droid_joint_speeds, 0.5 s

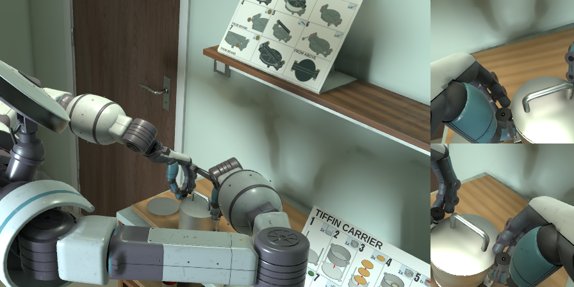R joints 116 46 -98 114 65 -49 60, 701 -22 992, -10 23 -97, 92 38 0, 17, tips 19 41 152, 34 76 155, 9 79 154. L joints 109 56 -90 125 48 -71 94, 679 132 992, 4 -26 -96, -98 -21 2, 23, tips 25 -38 153, 33 -83 154, 9 -79 153. Torso joints 456. Base. Camera -379 -1217 2075, 58 66 -47, 77 -63 7

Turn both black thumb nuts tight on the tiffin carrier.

[0.00, 0.00, 0.00, 0.00, 0.00, 0.00, 0.00, 0.98, 0.000, 0.000, 0.000, 0.000, 0.000, 0.000, 0.000, 0.000, 0.000, 0.01, -0.08, -0.02, 0.03, -0.08, -0.24, 0.33, 0.98, -0.002, -0.060, -0.021, -0.002, 0.033, -0.008, -0.001, 0.027, -0.009, 0.001, 0.000, 0.000, 0.000]
